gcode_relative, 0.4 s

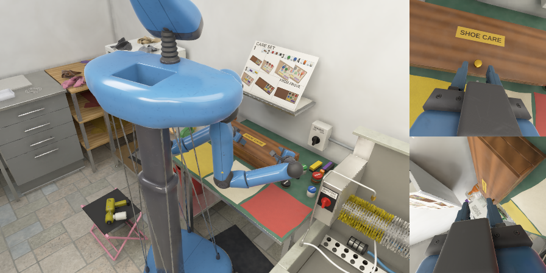R 375 -370 1042, 78 54 -32, -45 12 -88, 41. L 445 -117 988, 68 -19 -71, -27 -96 0, 44. Base. Camera -844 -687 1949, 70 44 -56, 53 -85 0

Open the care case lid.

T2 G91 G1 X16.7 Y-4.2 Z-18.3 A-0.3 B0.4 C-0.5 S44.4
